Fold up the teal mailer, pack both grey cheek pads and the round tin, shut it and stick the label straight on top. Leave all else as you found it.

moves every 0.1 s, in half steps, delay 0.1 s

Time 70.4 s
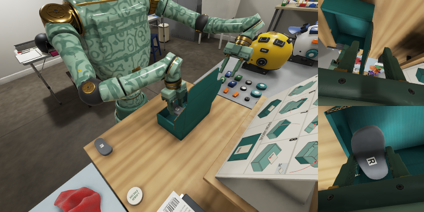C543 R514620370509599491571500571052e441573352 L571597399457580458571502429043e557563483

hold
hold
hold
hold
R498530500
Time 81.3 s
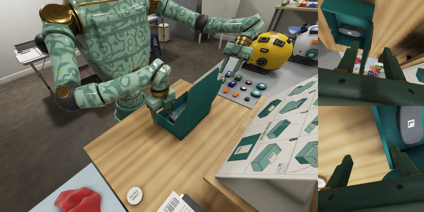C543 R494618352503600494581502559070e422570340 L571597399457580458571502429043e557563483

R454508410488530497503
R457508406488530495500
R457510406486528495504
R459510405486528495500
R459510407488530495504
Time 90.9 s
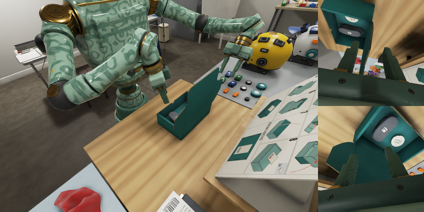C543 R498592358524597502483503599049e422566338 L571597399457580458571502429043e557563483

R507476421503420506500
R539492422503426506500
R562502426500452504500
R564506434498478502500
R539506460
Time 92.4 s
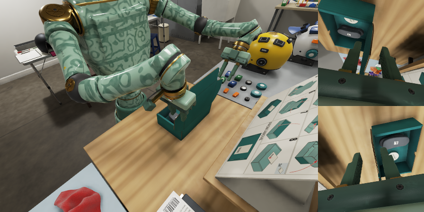C543 R510596336512598517427498568034e436563342 L568602396456580459570502429034e555565481

R505532508 L483526488
R501518506 L491512493
L496506498
R500502500 L498502500
hold
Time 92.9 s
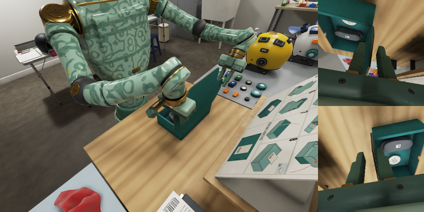C543 R511602337513598516426499568022e436568345 L565608393456580459570502429022e553569478

R500498502500500500478 L500498500500500500478
hold
R498498500
hold
hold
hold
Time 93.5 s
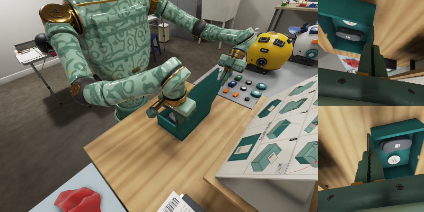C543 R511602337513598516426499568002e436568345 L565608393456580459570502429002e553569478

hold
R496498504502524504500 L493498507502478502500
R493498509505548508500 L487498511504454504500
R491498513505556510500 L481498514506446503500
R493498513505558510500e493500495 L481496512508446503500
R497498512505558512500e498498496 L480496506508446503500
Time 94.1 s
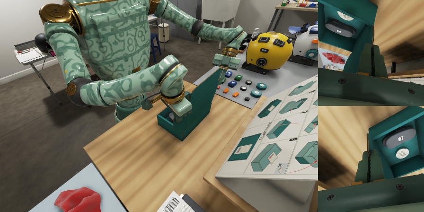C543 R510602339514598514458493590002e433568343 L562607395471581449591507460003e553571490

R499496514503558512500e502490496 L480496504508446501500
R499496514503556512500e504486496 L478496502508448501500
R501496516503556512500e508486495 L478496500510448501500
R501498516501554510500e508488495 L478496498508448497500
R504498518499552508500e506488497 L478498496506450495500
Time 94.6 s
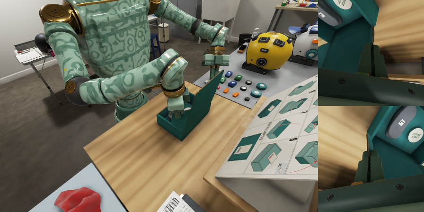C543 R510601343511599508509490599002e434566342 L556606395497585448599509509003e553572495

R504498518497552508500e508488497 L476498496506450495500
R504498520497552508500e512488499 L475500494505450493500
R506498518497550506500 L477500490505450493500
R508498517499550506500 L477500488506450495500
R509498515499552506500 L479500488506450495500
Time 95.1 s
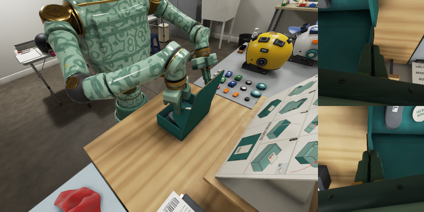C543 R511601347508600500551496586002e436563342 L550606394522587456587503550003e552574489

R509498515496548504500 L479502488503452494500
R500502518489536495500 L480508496495464488500
R490506523482522484500 L478512506484480481500
R480510528478510476500 L478518518476492476500
R476514528474502474500e454540500 L480522522474498474500
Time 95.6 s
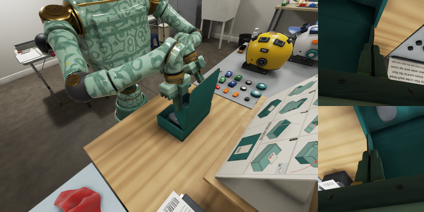C543 R511602352513598486576499565002e436561341 L545607393546580460566499575003e547579479

R474518528471500472500 L482526522471500472500
R474518526471500471500 L482528520471500472500
R476522524471498471500 L484530520473502472500
R478524522471496472500 L488532519473504470500
R480526520470494475500 L490534519473506470500e493510531
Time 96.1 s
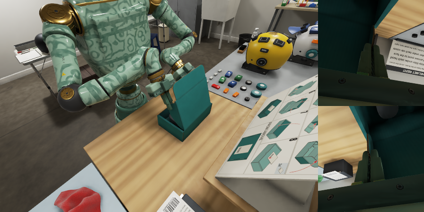C543 R504608358538584461575497566002e424572342 L540614398563551442567502574003e542586491

R480528518468492475500 L492536517475506468500e492508523
R481530516468492475500 L495536514475508468500e487512515
R485528513470494477500 L495536512477508470500e485514511
R491518509483496486500 L497524510488504481500
hold
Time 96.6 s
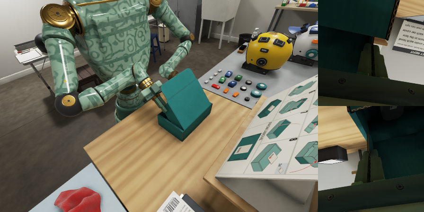C543 R500616363557559443570501571002e415581346 L538622402568517429573498569002e539588497

hold
hold
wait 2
R500500500500500500522
hold
hold
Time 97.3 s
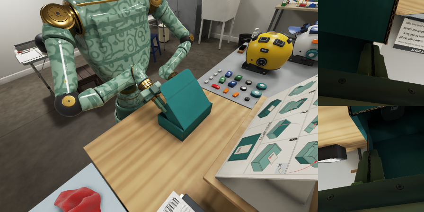C543 R499616363558558443570501571006e414582346 L538622402568516429572498569002e539589497

hold
R489488511500500500504
R471470529
R451462519503486508500
R438472482508462525500e429412430
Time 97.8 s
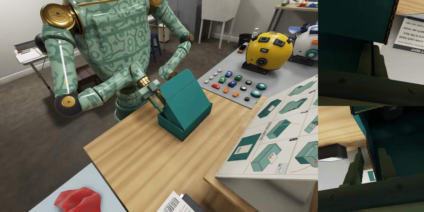C543 R495612366558559444569501573028e410582346 L538622402568516429572498569002e539589497

R435472450512444539500 L500504500
R439462443512438543500
R460442453514438543500
R487420469514438543500
R512408483514438541514
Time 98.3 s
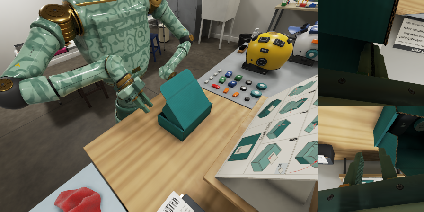C543 R482603355554581476528510596028e391553331 L538622402568516429572497569002e538589497

R530410493514438541500
R547428512516438541521
R567456534516438543500
R579482549514438543517
R579498555512440541500
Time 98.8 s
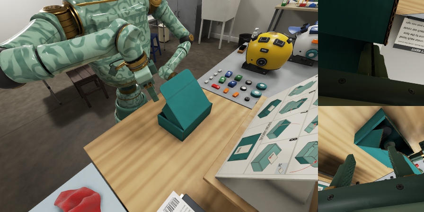C543 R491584357522597510469497595060e411535327 L538622402568516429572497569002e538589497

R578506557511442537507
R577510555511448535500
R575524551508462525500
R569546550
R548552538
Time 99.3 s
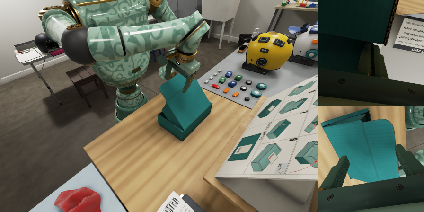C543 R514588373479595521432470567084e456534348 L538622402568516429572497569002e538589497

R518540518498502498500
R495534511
R483536516
R484544518
R487552511
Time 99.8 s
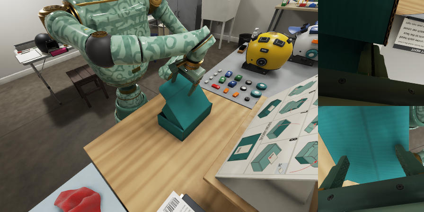C543 R516598379479596521432471567084e457541350 L538623402568516429572497569003e538589497

R494552505496500496495
R500540498489500489500
R501526494482500484492
R501518494480502480500
R503516492480502480492
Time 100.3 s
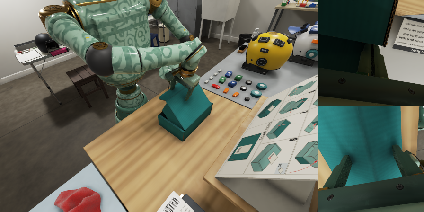C543 R515607380485598515430479568074e456545349 L538623402569516429572497569002e538589497

R503514494480500480500
R505514491478500480490
R505512491478500480500
R505510491480500480490
R507510489480502480489
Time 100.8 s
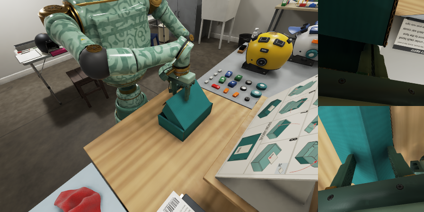C543 R517610379503600496428505570058e452545346 L538623402568517429572497569002e538589497

R507510491480502480490
R509508489480500480490
R505506491487500485493
R503504494493500493500
hold
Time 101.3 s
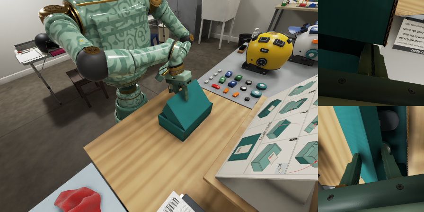C543 R519611376521596480432529567035e450546345 L538623402569517429572497569002e538589497

R500504498
hold
L498498500498502500516
hold
hold
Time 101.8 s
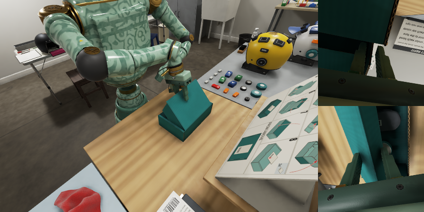C543 R519611376522595479432530567035e450546345 L538623402568517429573498569018e539589497

hold
L486496517500500500504
L454488550
L454484564507498505500e492502545
L487484551518498516500
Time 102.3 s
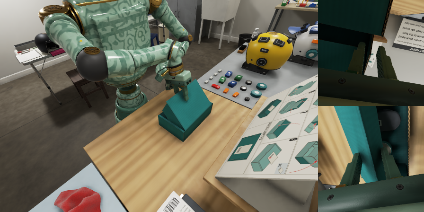C543 R519611376522595479432530567036e450546345 L531621410568519429572498569022e537590503

R496512502493500495500 L513484535526498526504
R493524511482500484500 L523482530529498528500
R489534515476500474500 L524482526529498528500
R488538517471500472500 L530482519529498528500e535458511
R485542515471502472504 L533484511529498528504e536456499
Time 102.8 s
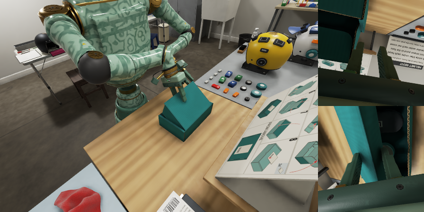C543 R517616378534588466437548561036e450549346 L535617418561549438572499570026e542583510

R487542513473500472500 L536486503529498528500
R487536513491500489512 L536488497529498529500
R485524513520500518500 L534490495531498529500
R485512511542500540503 L534490495531498529504
R487502509549500548500 L533490493529498529500
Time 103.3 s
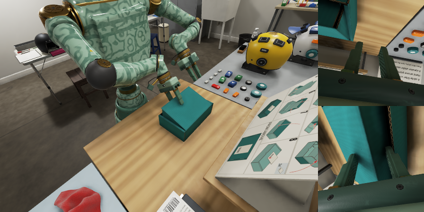C543 R514624382534588466437548561055e450555348 L546613418543580458571499571034e552570507

R487498511551502548511 L533490493529498529500
R487496513551502548500 L532488493529498529500
R489502513540500537500 L524490496522498522500
R493516509520500518500 L510494499511500511500
R494528505
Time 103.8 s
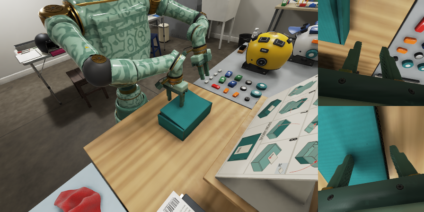C543 R511625385500600500429500570066e451553348 L553610416524594476570500571034e557563500

R496532502
R498526502
R498514502 L500500500
hold
hold
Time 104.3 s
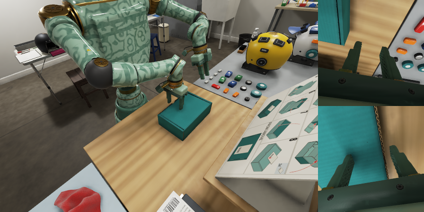C543 R511629385501600499429501570066e451556349 L553610417524594476570500571034e557563500

hold
hold
L502500500
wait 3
R498468500 L499500492500516500500
R498426496502500502497 L499500484500532500500
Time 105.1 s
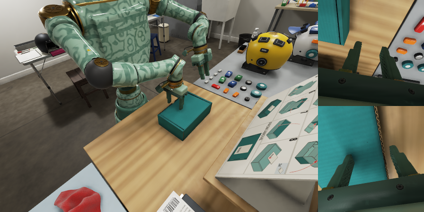C543 R511628385501600499429501570066e451556349 L553610416524594475571500570034e557563500

R493412472493500495500 L496498482500536498500
R487424445485500485497 L495498484498538498500
R482450417480500480500 L497498484498538498500
R479474404476500478496 L497500484498538500500
R479486398474500476500 L496500482500538500500
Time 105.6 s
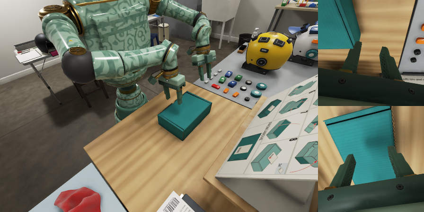C543 R508610371512599488430517569056e444544340 L553610412515594468591500542034e557563500

R478490396474500474497 L497498484500538498500
R476492396474500474500 L497498484498538498500
R476492396474500474496 L497500484498538500500
R477490398474500474500 L495500486498538500500
R477490398474500474496 L497498486498538498500
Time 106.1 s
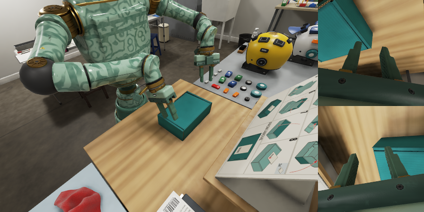C543 R503608343535587466438549561049e423545331 L552611407503593464600500507034e557564499

R477490398474500474500 L497498486500536498500
R477490398474500474497 L497500486500536498500
R475490398474500474500 L497500486498538500500
R475490398473500472496 L497500486498538500500
R475496400473502472500 L497498486500538498500
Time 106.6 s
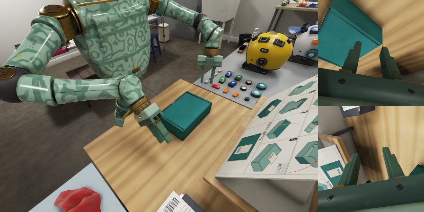C543 R497605315554566448453575546038e402548328 L552611403490593464596499472034e557564496

R477506402474502474496 L495498486500538498500
R478526410474500474500 L497500488498538498500
R479548422474500474500e487548515 L497500488498538498500
R480566436478500478500e504556518 L497500488500536500500
R483574451487500485500 L497500488500534500500
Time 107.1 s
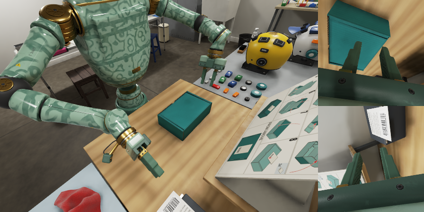C543 R491614289567535434475594524034e392559332 L551611399478593470578498437034e557565488

R490550475493500493500 L499498492498522498500
R497518494
L500500502500500500500
R500500502 L498500502
hold
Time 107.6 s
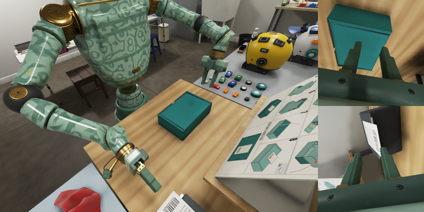C543 R490620285568531433478595521034e393564334 L550611398475593471571497430034e556565486

hold
hold
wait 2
R519524484
R535544469
R539540464 L500500502
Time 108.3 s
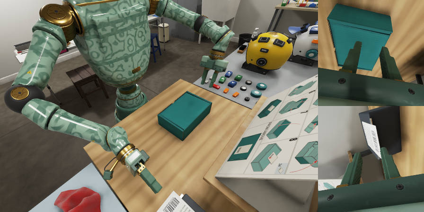C543 R491622284568531433478595521034e396565335 L550610398476593471571497430034e556564486

R533522469500500500492
R522510478
R511504487500500500488
R503498494
R502494498500500500486
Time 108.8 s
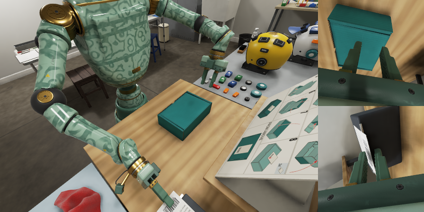C543 R499629277568531434478595521014e407570337 L550611399476593471571497430034e556564486

R500494500
R498508502
R498510502
hold
hold
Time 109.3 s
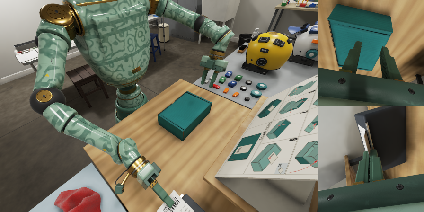C543 R499626277568529433479596520000e407570337 L550611399475593471572497430034e556565486

R498496502 L495500494
R498478502 L493502491
R491440511e468454477 L491502491
R480410524e447436473 L489502495
R473404539e438438480 L487502493
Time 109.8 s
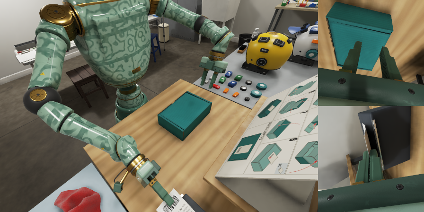C543 R499621277568531433478595521000e403565334 L549611397475593471572497430034e556565484

R477416552e445448487 L489504491
R495444575502498502500e467472495 L491504493
R517472593504500504500e494494499 L491504493
R529490602507500505500e518506498 L491504493
R532500606509500509500 L491504491
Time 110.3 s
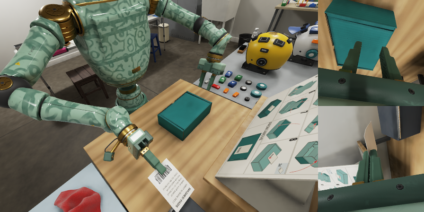C543 R496603297567534434476594524000e394555331 L546612395475593471571497430034e555566482

R532502606511500511500 L491502491
R534502605511500509500 L491502493
R534502603509500509500 L491502493
R532502604509500509500e559524511 L489504493
R532502606511500509500e566524514 L489504491
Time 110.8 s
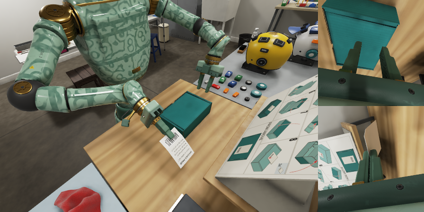C543 R504604322564545438468589531000e403560332 L544613392475593471572497430034e555567480

R532500604511500511500e570532522 L491504493
R532502604511500511500e571538530 L491504493
R532502604509500509500e574538535 L491502491
R532502604509502509500e576538543 L489502491
R530502604509502509500e575540551 L489502493
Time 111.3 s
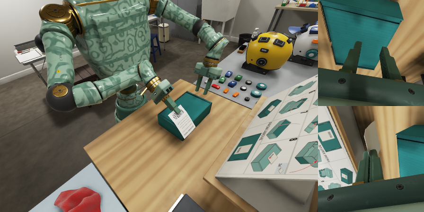C543 R512604351559556442460583539000e422569339 L542615390475593471571497430034e554568478

R532500604507500505500e572540560 L491504493
R529500596e562538563 L491504493
R518498561 L493500495
hold
hold
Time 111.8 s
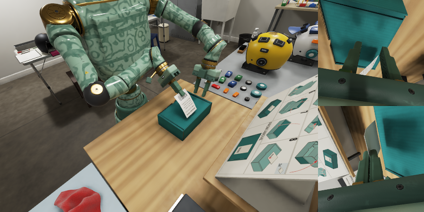C543 R519605375556562445456579543000e438578354 L540616388475593471571497430034e553568476

R500500498
hold
hold
R498502500500498500500
R496520500
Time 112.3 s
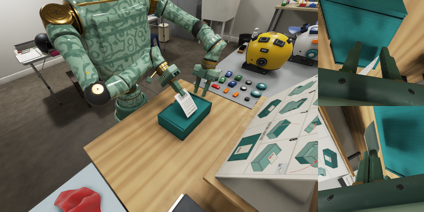C543 R519605376556562445456579543000e438578354 L540615388475593471572497430034e553568476

R494536503
R487542511
R480538520 L496502498
R478540522 L476508480
R482542520e493514509 L454516460
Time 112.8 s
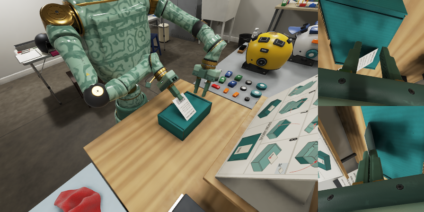C543 R516614378557562445456579543000e435583356 L539616387476593471572497430034e552569474

R485544513e497510508 L445520451
R489542511e497510508 L445522451
R493528509 L450528454
L456536460
L472536476
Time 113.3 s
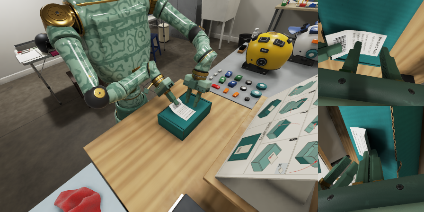C543 R513624381557561445456579543000e434585357 L526623374475593472571498430034e544573460

R500498500 L489532493
L500518500
R500496500500500500514
R500492500
R500490502
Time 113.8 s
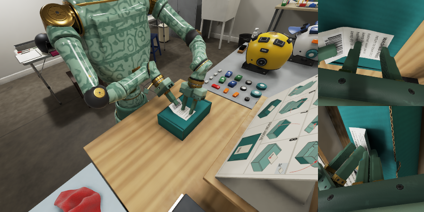C543 R513624381556562445455579543015e434584357 L523628372475593472571498430035e542575459

R498492502 L500502502
R496494502
R489486511
R476472522 L500498502
R457458530 L496486504
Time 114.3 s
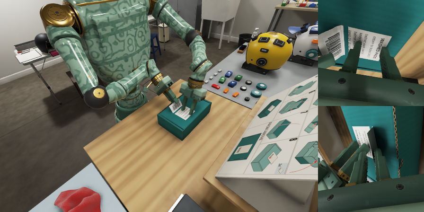C543 R512622382556562445455579543014e434585357 L523628372475593471571497430035e542575460

R456462524 L494472505
R477480510 L496478504
R494496503 L498492502
hold
hold
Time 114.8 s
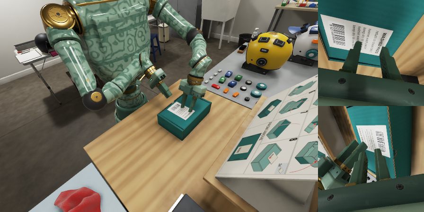C543 R504615387556562445455579543014e429590360 L523625373476593471572497430034e543574460

R481490470500500500507e483482469 L491498509500498500500
R466484441500500500514e461466443 L483500516
R459482427e448460436 L482502518
R459482427500500500507e444456441 L482504518
R459480429e441452443 L487516513
